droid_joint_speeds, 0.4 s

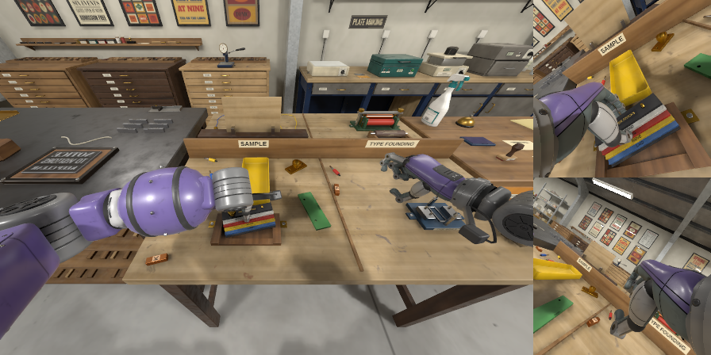R joints -17 77 26 121 72 -10 3, 486 -306 1053, 56 26 -79, 72 33 61, 28, tips 16 17 107, 16 76 108, 6 43 74, -10 40 66. L joints 85 33 -81 116 33 -94 90, 476 62 935, -3 -3 -100, -98 -20 4, 29, tips 15 -24 124, 24 -68 125, 6 -68 125, -10 -40 59. Torso joints 469. Base. Head 0 42. Camera 152 0 1365, 74 0 -67, 0 -100 0

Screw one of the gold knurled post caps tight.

[0.00, 0.00, 0.00, 0.00, 0.00, 0.00, 0.00, 0.71, 0.000, 0.000, 0.000, 0.000, 0.000, 0.000, 0.000, 0.000, 0.000, 0.000, 0.000, 0.000, 0.06, -0.03, -0.02, 0.01, 0.06, -0.04, -0.14, 0.86, 0.000, 0.000, 0.000, 0.000, 0.000, 0.000, 0.000, 0.000, 0.000, 0.000, -0.001, -0.002, 0.000, 0.000, 0.000, 0.000, 0.00, 0.00]
